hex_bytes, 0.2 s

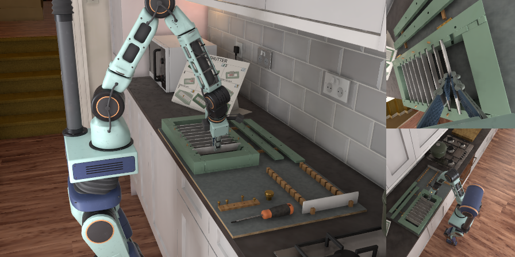R 94 647 1475, 4 85 53, 28 50 -82, 5. Base. Camera 712, 0 36 93, 100 -1 0

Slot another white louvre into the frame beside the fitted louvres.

7F280084D800800800FFF800800800
